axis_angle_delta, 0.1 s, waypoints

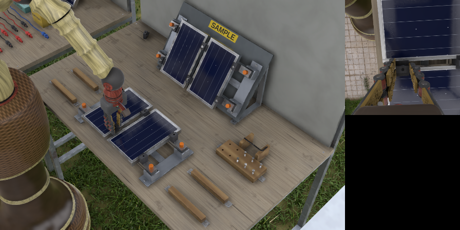R 326 -396 124, 2 14 -99, 100 1 2, 29. Base. Camera -305 -1465 1475, 45 52 -73, 75 -66 0

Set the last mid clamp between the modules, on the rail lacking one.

position: -0.3 -0.1 -0.2; rotation: -0.10 -0.99 0.00 1.7; gripper: 0.0
base: 0.0 0.1 0.0
